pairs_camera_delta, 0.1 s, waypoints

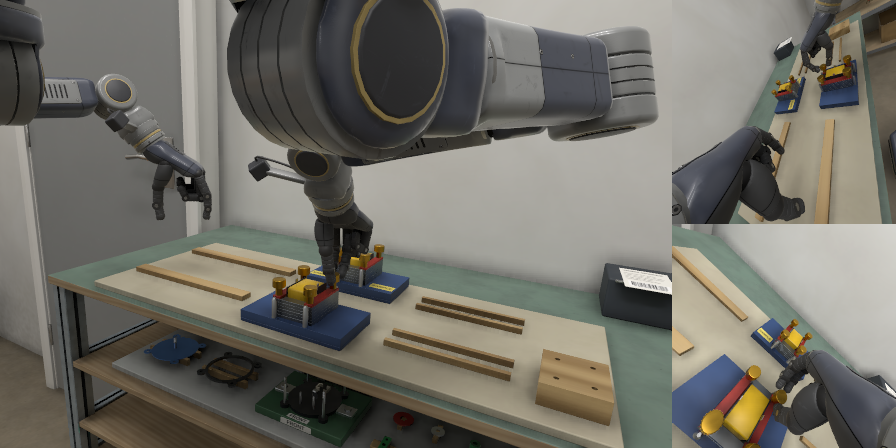R -4 79 703, -4 97 23, 34 -20 92, 19, tips 12 30 124, 23 63 124, 6 65 125, -10 43 56, -22 42 51. L -291 -21 839, -4 97 22, -98 1 -21, 46, tips 15 -5 125, 15 -88 126, 7 -43 74, -10 -40 66, -22 -39 60. Base. Camera 329, 4 -97 -23

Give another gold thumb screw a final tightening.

R: position x=-1 y=-1 z=-1 rotation rx=+0.9 ry=-22.6 rz=-5.3 grip=-2 thumb thumb_x=+3 thumb_y=+2 thumb_z=+0 index index_x=+0 index_y=+0 index_z=+0 middle middle_x=+0 middle_y=-2 middle_z=+1 ring ring_x=+0 ring_y=-3 ring_z=+10 little little_x=+1 little_y=-3 little_z=+9 | L: position x=+0 y=+0 z=+0 rotation rx=+0.1 ry=-0.8 rz=-0.1 grip=-1 thumb thumb_x=+0 thumb_y=+0 thumb_z=+0 index index_x=+0 index_y=+0 index_z=+0 middle middle_x=+0 middle_y=+0 middle_z=-1 ring ring_x=+0 ring_y=+0 ring_z=-1 little little_x=+0 little_y=+0 little_z=+0 | base forward=+0 left=+0 turn_left=+0.0
